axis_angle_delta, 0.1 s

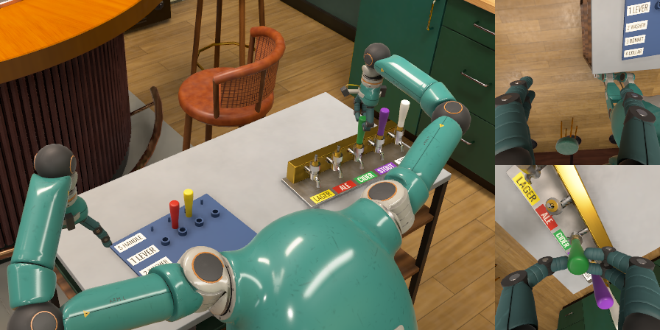R 514 -525 181, 5 -1 -100, 91 -41 5, 18, tips 0 -19 129, 12 17 131, -12 16 131. L 276 421 307, -1 -1 -100, 0 -100 1, 126, tips 0 75 145, 12 -74 147, -12 -74 147. Base. Camera -745 634 1335, 67 -41 -62, -50 -87 4

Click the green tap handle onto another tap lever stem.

right position: 0.0 0.0 -0.5; rotation: 0.26 0.94 -0.23 0.1; gripper: 1.5; thumb: 0.0 -0.1 0.0; index: 0.0 0.1 0.0; middle: 0.0 0.1 0.0
